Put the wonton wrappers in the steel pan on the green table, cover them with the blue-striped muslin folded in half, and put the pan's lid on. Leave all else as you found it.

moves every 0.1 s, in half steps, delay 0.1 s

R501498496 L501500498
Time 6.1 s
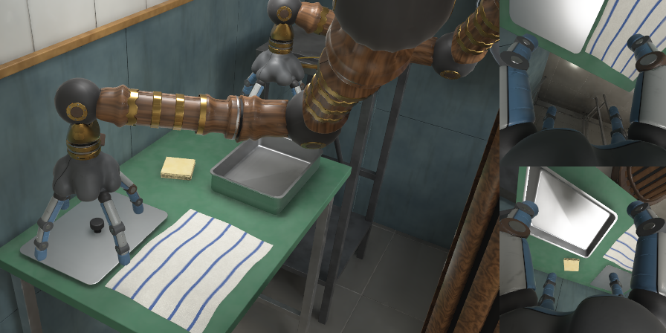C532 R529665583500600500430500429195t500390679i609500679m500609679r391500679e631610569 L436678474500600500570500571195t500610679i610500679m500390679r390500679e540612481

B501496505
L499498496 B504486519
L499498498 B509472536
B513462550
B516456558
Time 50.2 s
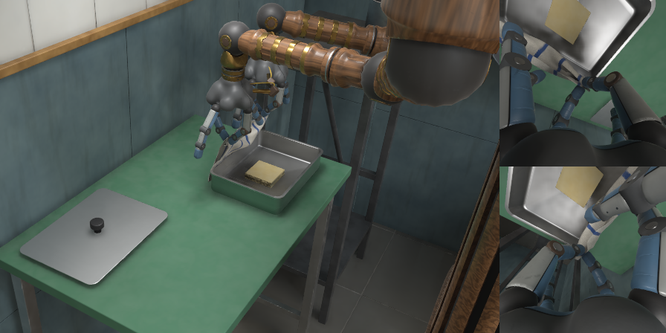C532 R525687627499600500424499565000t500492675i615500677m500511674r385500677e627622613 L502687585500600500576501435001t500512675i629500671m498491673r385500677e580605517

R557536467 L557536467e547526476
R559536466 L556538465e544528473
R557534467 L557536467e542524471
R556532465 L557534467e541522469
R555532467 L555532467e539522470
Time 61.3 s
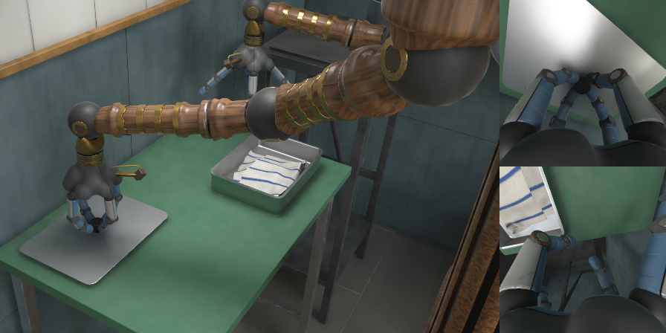C532 R514687651500600500492500600045t500468679i646500658m500532679r354500657e612620614 L424715524500600500576500435026t500522678i523500678m500476678r477499678e523621499

hold
L501474498
L501450498e501480516
L502424499e505472526
L509408502e510470526
L532414518e527476530
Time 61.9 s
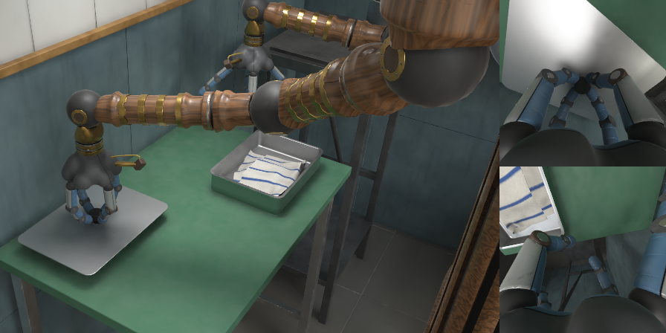C532 R514687651500600500492500600045t500468679i646500658m500532679r354500657e612620615 L424703524500600500576501435026t500522678i523500678m500476678r477499678e527617504

L558432535e546482530
L579462548498502499500e561494524
L590486557e566500518
L592500559e567502514
L592500557r538502473e565500510
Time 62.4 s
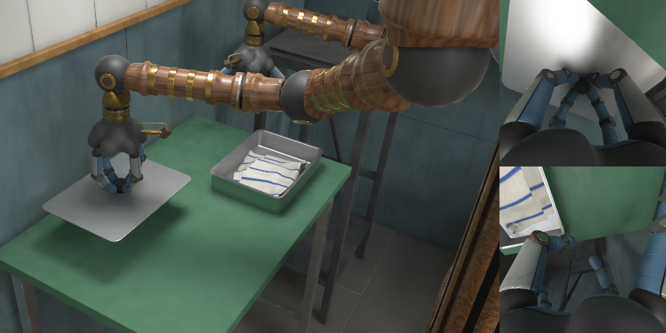C532 R514687651500600500492500600045t500468679i646500658m500532679r354500657e612620615 L440691535500600500575500434026t500522678i523500678m500476678r477499678e542616510

L592498557e563500509
L592498559500502500500e560498507
L592496557e558496506
L592496557e554492505
L592498559501502498500e549492504
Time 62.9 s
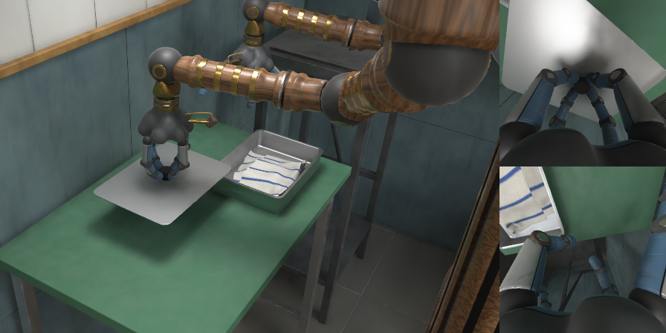C532 R514687651500600500492500600045t500468679i646500658m500532679r354500657e612620614 L467692554499600500575500434026t500522678i523500678m500476678r477500678e566616512

L590498559e545490504
L590498557e545490504
L592496559e543488504
L592496559500502500500e538486503
L590496557e534484503
